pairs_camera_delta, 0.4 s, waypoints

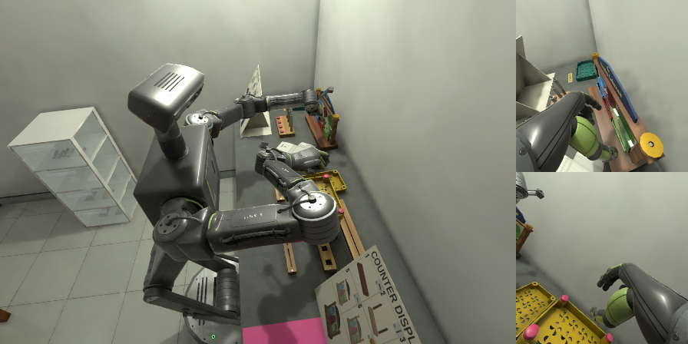R 210 -16 914, 58 45 68, 74 -63 -21, 39, tips 15 20 124, 23 74 125, 7 74 125, -10 40 66, -21 39 59. L 336 -289 1355, 52 60 60, 11 65 -75, 53, tips 14 0 124, 15 -93 125, 6 -44 69, -10 -41 61, -21 -39 55. Base. Camera 925, -8 -72 -69

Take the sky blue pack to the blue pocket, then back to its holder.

R: position x=+0 y=+0 z=+0 grip=+1 thumb thumb_x=+0 thumb_y=+0 thumb_z=+0 middle middle_x=+0 middle_y=+0 middle_z=+0 ring ring_x=+0 ring_y=+0 ring_z=-1 little little_x=+0 little_y=+0 little_z=-1 | L: position x=-8 y=-3 z=-5 rotation rx=-0.2 ry=-0.1 rz=+0.1 grip=-1 thumb thumb_x=+1 thumb_y=-1 thumb_z=+0 index index_x=+0 index_y=+0 index_z=+0 middle middle_x=+0 middle_y=+1 middle_z=+4 ring ring_x=+0 ring_y=+0 ring_z=+2 little little_x=+0 little_y=+0 little_z=+3
